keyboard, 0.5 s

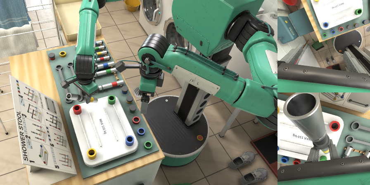R -168 902 665, -6 100 -7, -75 0 67, 25. L 79 647 501, 0 100 1, 13 -1 99, 110. Base. Camera 1906, 7 78 62, 100 -8 0

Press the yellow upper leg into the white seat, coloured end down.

R> d14 r14 s124 k14 q8 j10 x25 L> d69 f15 s54 e14
